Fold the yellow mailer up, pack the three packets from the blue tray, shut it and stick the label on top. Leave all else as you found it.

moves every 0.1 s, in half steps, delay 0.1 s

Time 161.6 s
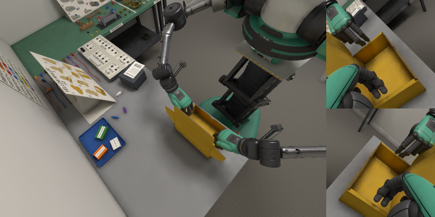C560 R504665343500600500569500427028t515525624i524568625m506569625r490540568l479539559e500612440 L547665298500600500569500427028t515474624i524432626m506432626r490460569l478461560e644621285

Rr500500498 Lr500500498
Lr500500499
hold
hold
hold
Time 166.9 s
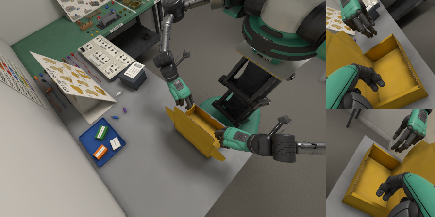C560 R504657351499600498552499415050t515516624i524580625m506580625r490540566l479539559e501606456 L549658299497600501582503443060t515491624i524416625m506416625r490460566l478461560e653614284

R474484551497538500500m500502500 L518478494503462505500
R469486550499536502500i500501500 L518478494501462506500
R469486550499536502500 L518478494501464506500
R466488550497538500500 L518478491502464507500
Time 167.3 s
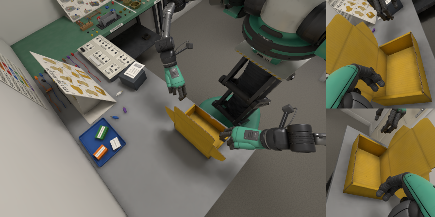C560 R499654362498600497527498404053t515513624i524581625m506582625r490540566l479539559e504603470 L553653298493600500594507467060t515491624i524416625m506416625r490460566l478461560e663606285

R465490549497538500500 L519480490503464505500
R463492547497538500500 L517480488503464505500
R463492545499536502500 L516482484502464504500
R462494546499536502500 L512486476501464506500
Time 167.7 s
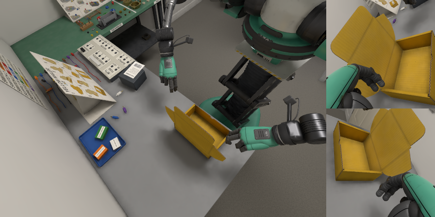C560 R491652372497600495500495400054t515513624i524581625m506582625r490540566l479539559e510600481 L556649296489599500599511493060t515491624i524416625m506416625r490460566l478461560e670596287

R460494545497538500500 L506492471502466507500
R460496545497538500500 L502496478502478504500
R459496544497538503500
R457496542497538503500 L500498500500498500500
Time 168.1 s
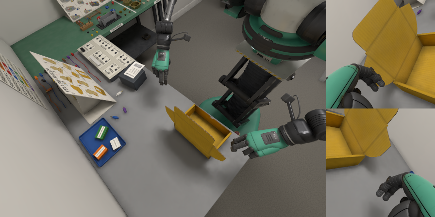C560 R484651380495600495476494403054t515513624i524581625m506582625r490540566l479539559e514598487 L557647291486599498598514512060t515491624i524416625m506416625r490460566l478461560e672593288

R457496542499538502500
R458498541497536500500
R458498541497536500500
R457498542499538502500
